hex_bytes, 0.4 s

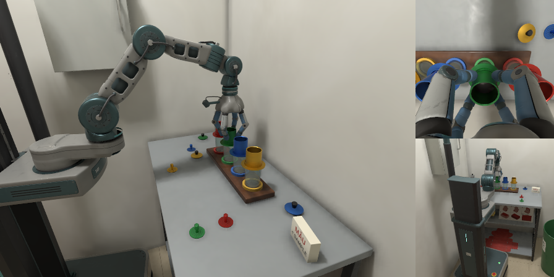R 78 337 845, 0 100 0, 45 0 90, 46, tips 0 -33 157, 32 0 157, 0 33 157, -33 0 157. Camera 486, -1 39 92, 100 3 0

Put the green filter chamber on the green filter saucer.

7FA80382B800800800CE780080080080080080080080D800800800800
